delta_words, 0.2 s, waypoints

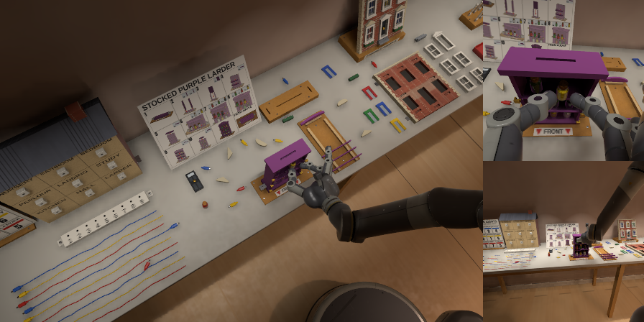R 197 1112 431, -40 48 78, 88 -4 47, 19, tips 0 -22 176, 30 116 164, 0 20 178, -30 116 164. Base. Camera 1300, 0 92 39, 100 0 0

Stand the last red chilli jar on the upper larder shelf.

R right 1 near 3 open 1t500500500i500508494m500500500r500506495 B500500500
